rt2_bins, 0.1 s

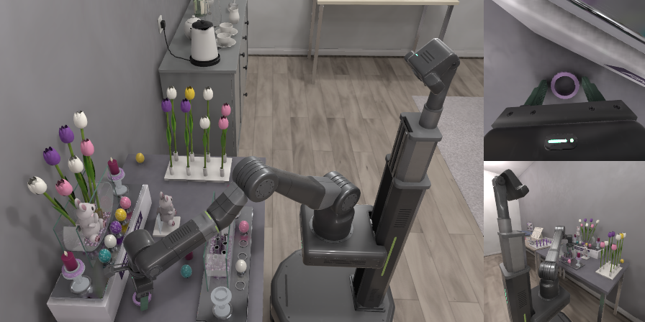R 696 376 14, 15 9 -98, 50 -87 0, 69. Base. Camera 329 1035 1123, 5 -77 -64, -100 -6 -1

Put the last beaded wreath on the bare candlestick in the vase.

0 128 128 128 128 127 128 94 128 128 128
